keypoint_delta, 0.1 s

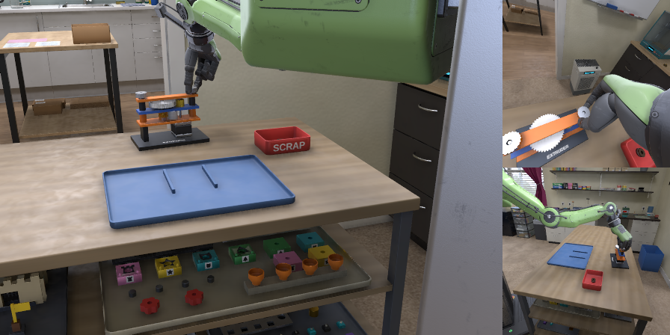R -140 258 1217, -27 96 -1, 36 11 93, 11, tips 15 29 124, 16 65 125, 6 44 63, -10 42 56. Base. Camera 1245, 0 36 93, 100 1 0

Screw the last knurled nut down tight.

R520508483465485543463483521t501511497i501491497m500500500r500500500 B500500500
